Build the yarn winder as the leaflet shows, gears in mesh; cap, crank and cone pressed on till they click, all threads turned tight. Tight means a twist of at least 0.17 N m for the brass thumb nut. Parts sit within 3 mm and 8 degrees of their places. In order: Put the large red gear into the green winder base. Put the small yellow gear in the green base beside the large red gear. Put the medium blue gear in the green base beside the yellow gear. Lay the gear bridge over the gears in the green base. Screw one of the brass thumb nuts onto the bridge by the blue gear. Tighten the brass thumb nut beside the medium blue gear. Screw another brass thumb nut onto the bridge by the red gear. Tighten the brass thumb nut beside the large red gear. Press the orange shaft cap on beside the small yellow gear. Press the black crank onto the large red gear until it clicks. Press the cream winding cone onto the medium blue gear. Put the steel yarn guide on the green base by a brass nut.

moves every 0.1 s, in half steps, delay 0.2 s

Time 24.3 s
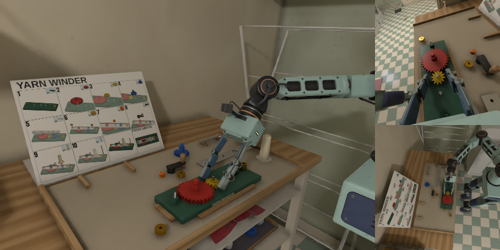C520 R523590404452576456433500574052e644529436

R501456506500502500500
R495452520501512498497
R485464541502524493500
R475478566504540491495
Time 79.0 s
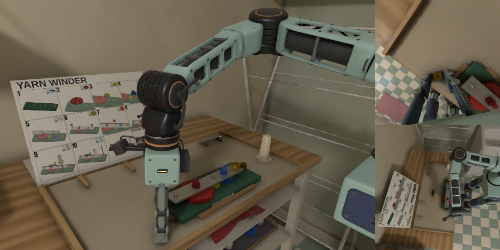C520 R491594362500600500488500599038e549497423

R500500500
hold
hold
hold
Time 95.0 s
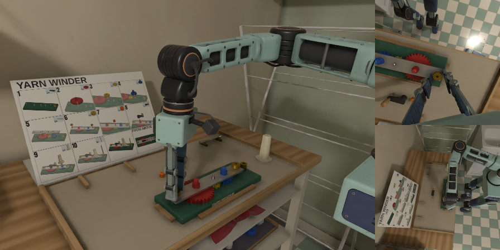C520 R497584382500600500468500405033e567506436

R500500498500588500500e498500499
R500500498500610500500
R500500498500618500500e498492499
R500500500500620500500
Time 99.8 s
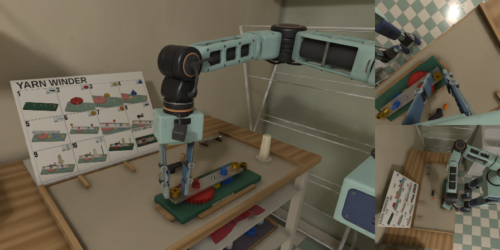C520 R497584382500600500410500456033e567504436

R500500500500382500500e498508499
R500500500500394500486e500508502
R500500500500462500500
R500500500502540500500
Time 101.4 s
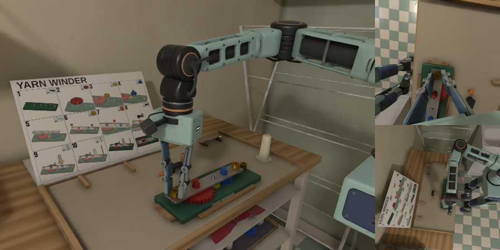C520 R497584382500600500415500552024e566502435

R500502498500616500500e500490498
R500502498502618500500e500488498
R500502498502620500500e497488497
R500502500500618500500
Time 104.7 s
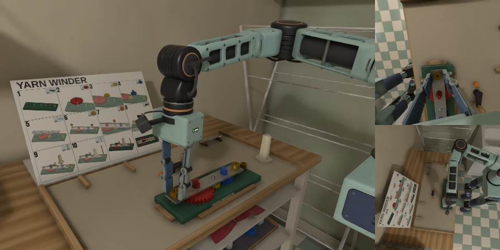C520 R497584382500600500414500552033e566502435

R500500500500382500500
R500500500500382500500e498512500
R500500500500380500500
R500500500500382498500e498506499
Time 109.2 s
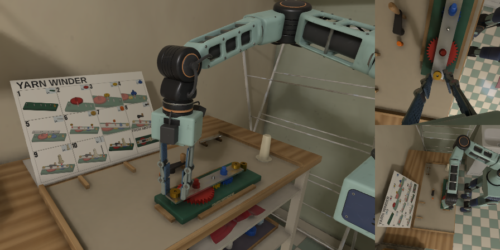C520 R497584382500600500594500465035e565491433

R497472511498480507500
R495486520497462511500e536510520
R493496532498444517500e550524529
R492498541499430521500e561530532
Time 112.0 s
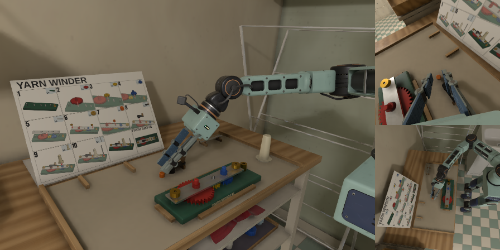C520 R489590419440576477464500593028e619528444

R496516499
hold
hold
R500500500500502500480
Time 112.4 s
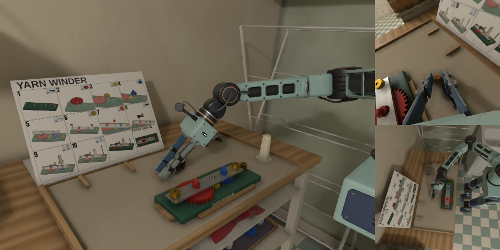C520 R487594419440576477464500593028e617530443

hold
hold
hold
hold
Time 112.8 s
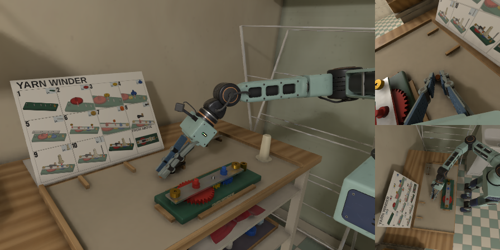C520 R487594419439576477465500594016e617530443

hold
hold
hold
R500490500
R502478500e502490501
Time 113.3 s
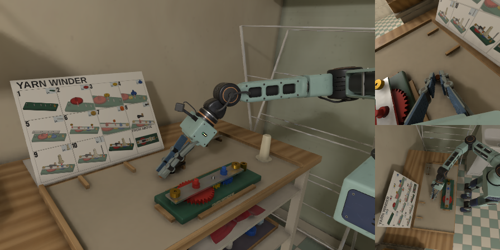C520 R487594419439576477465500594015e617530443

R502460500e500484502
R508446498500498500500e507476502
R528450489500496500500e527472500
R552464477500494500500e550482494
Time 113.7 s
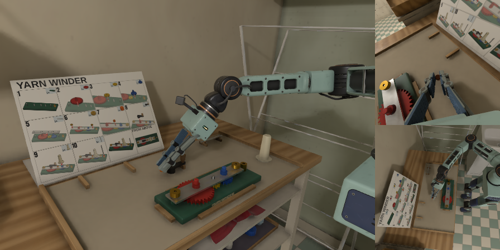C520 R488587419439576477465500594015e618528444

R582482466500492500500e574496484
R606494456500490498500e599500474
R612498454498490499500e603502465
R605502456498490499500e595502460
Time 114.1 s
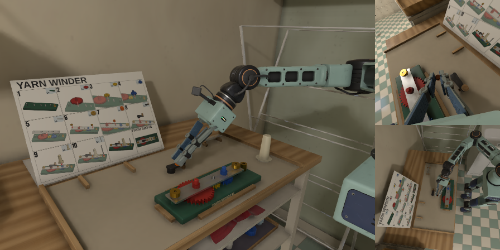C520 R502581413440576475461499592015e628524442

R576502467500492498500
R548502478500494498500
R522502490
hold
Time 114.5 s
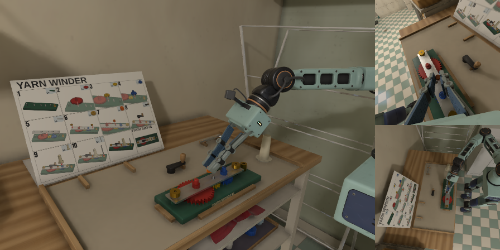C520 R522581405442577472456499590015e649524434

hold
hold
hold
R500504498
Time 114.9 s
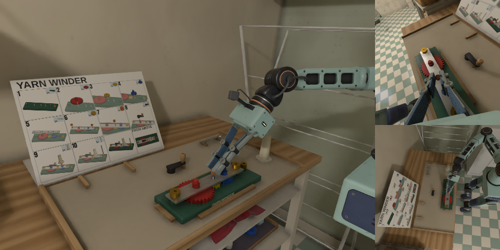C520 R523581405443577471455500589015e651524433

R498508499
R498508499
R500508500
R500508500
R500510500
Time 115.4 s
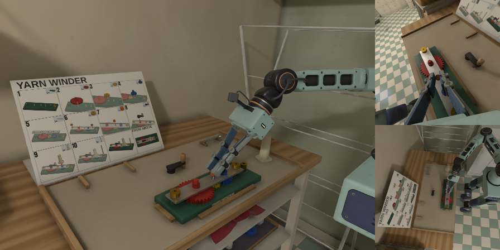C520 R523582404443577471455500589015e651524433

R500512500
R500512500
R500510500
R500512500
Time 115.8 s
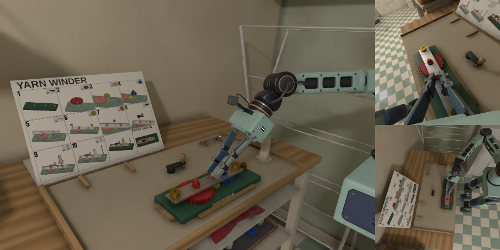C520 R523584404443577471455500589015e650525433

R500512500e500508500
Re498508500
hold
R500508500
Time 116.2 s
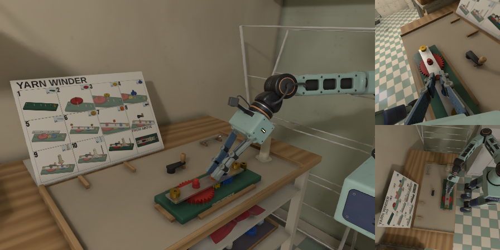C520 R523585404442576471455500589015e651526433

R500504500
R500500500
R500498500
hold
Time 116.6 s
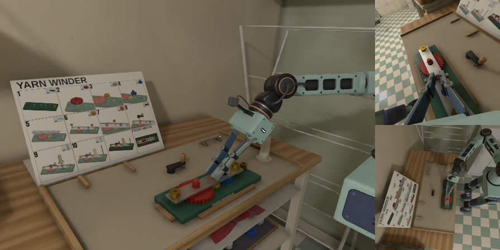C520 R523585404442576471455500589015e651526433

hold
R500498500500500500513
hold
hold
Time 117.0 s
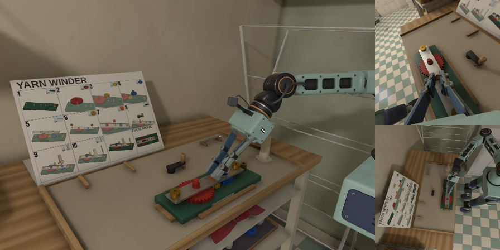C520 R523585404443577471455500589015e650526433

hold
R500498502
R500488502
R500478502
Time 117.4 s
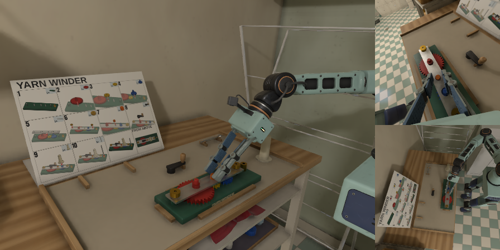C520 R523584404443577471455500589028e650525433

R496466507500498500500e491486504
R482458519500494500504e482486513
R461468536502488500500e459492524
R442484551500484500509e429504532
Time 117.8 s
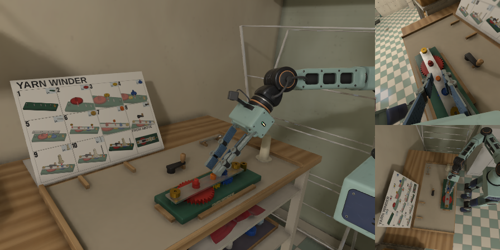C520 R523580405443577471454500589028e650523434

R427494563500480500500e410512534
R418500569500480500503e397514533
R421502565500480500500e401514526
R433504555500484502500e414516517
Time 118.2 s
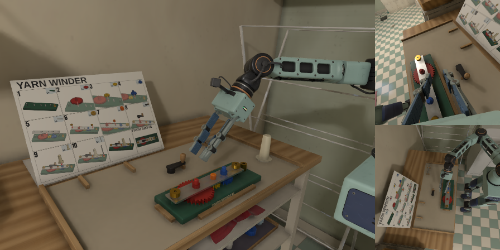C520 R511575415447577464444500583037e636523440

R454514538500490502500e440512508
R473526523502494501500e464516503
R488534511502498501500e487518499
R499534504
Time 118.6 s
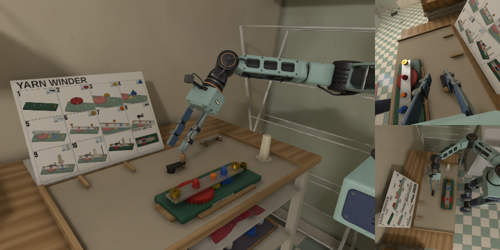C520 R497576427452577457434501575040e617526444

R500520502
R500506500
hold
hold
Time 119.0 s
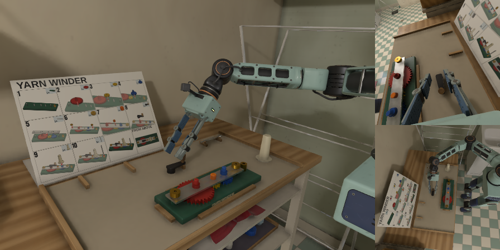C520 R495582429452577457433500574040e615529444

R500504500
R498512499
R497524497
R497534497500500500497
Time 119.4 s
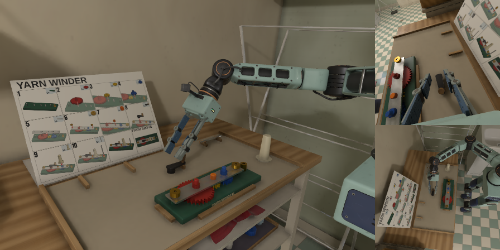C520 R495582429452577457433500574040e615530444

R495538497500498500497
R495536495
R497528495
R500516498
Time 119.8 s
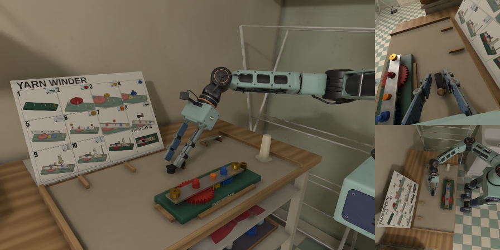C520 R494589428452577457433500574037e614533443

R500508502
hold
R500502500
R500500500500500500479
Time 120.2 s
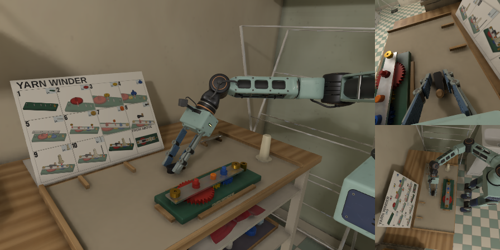C520 R494593427453577456432500574037e614535443

R500500500
hold
hold
hold
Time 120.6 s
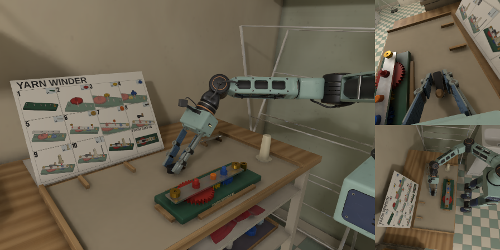C520 R494594427453577457432500574028e614535443

hold
hold
hold
R500492500
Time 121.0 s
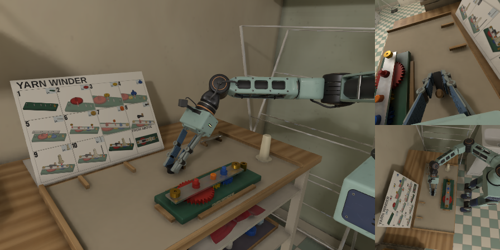C520 R494594427453577457432500574025e614535443

R500478500
R500456500
R501440498
R506438490e509472504
R511446479500500500500e519478502
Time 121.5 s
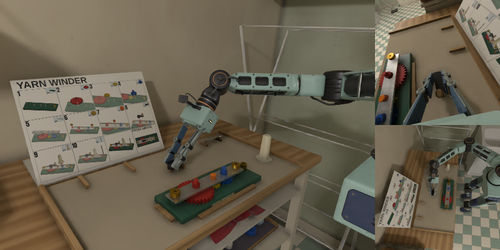C520 R494591427453577457432500574025e614532443

R525464451e531484499
R541482422e546490495
R552494403e553496491
R557498396e553496489
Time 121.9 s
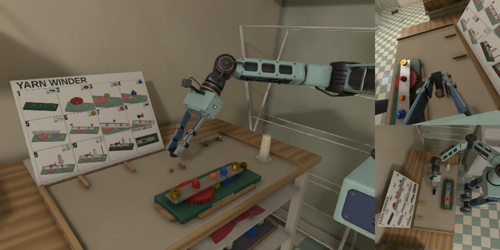C520 R497578422453577457433500574025e618526444

R551500405
R540500427
R524502455
R510504481
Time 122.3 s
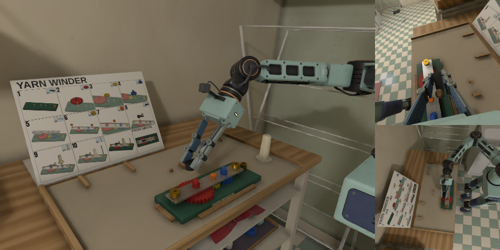C520 R508577401452577458433499574025e629525442

R503504495
hold
hold
R500502498
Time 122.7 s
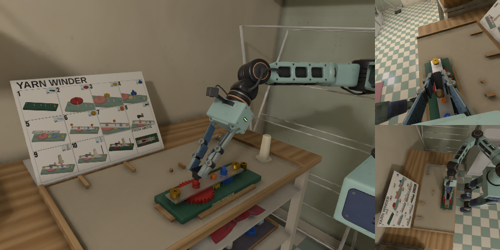C520 R512577395453577457433500574025e632524441

R498504499500498500500
R498506499
R500508498
R500508500
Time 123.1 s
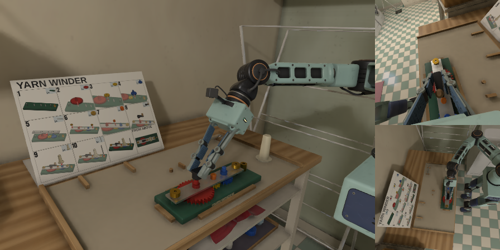C520 R511578394453577456432500573025e631524441

R500510500
R500512500
R500512500
R500510500
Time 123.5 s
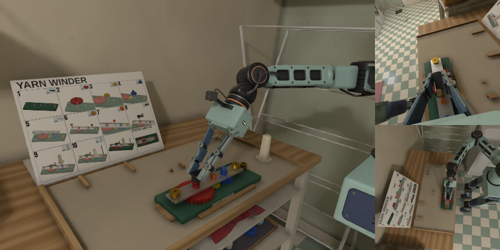C520 R511580394453577456432500573025e631525441

R500508500e498512499
R500506500e502508500
Re500502500
hold
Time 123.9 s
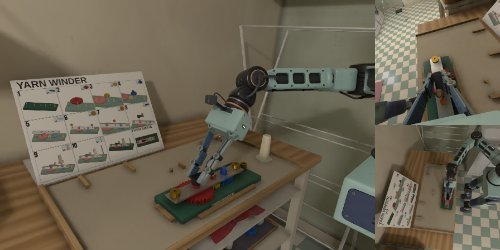C520 R511582394453577456432500573025e631527441

hold
R500500500
hold
hold
hold
R500500500500500500513
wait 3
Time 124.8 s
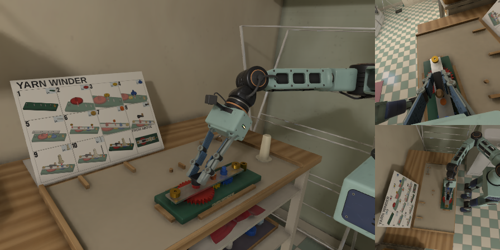C520 R511582394453577456432500573025e631527441

R500496500
R500488500
R500482500
R500478500
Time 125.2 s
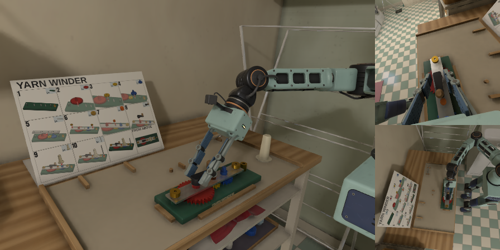C520 R511582394453577456432500573038e631527441

R500478500500500500487
R500488498
R497498497500498500475
R495500497
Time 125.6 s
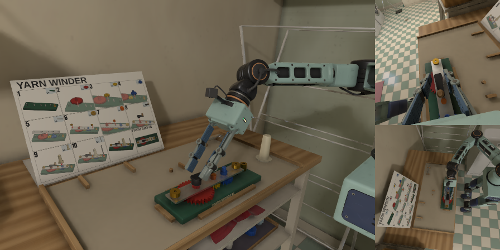C520 R511577394453577457432500573038e631524442

R496502499
hold
R500506500
R500510500
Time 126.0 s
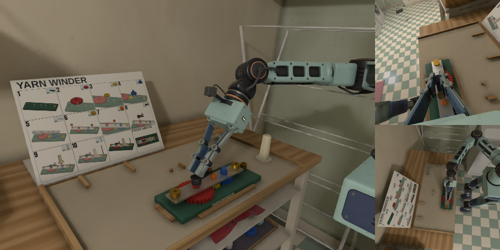C520 R511577394453577456431500573013e630524442

R500514500
R500518500
R500522500
R500524500
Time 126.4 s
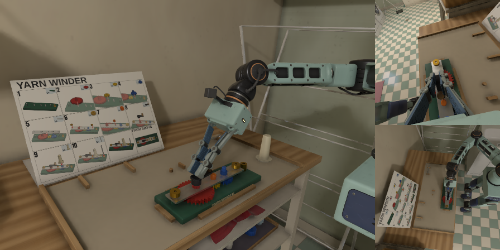C520 R511578394453576456431500573013e630524442

hold
R500524498
R500522498
R500516498
R500508498
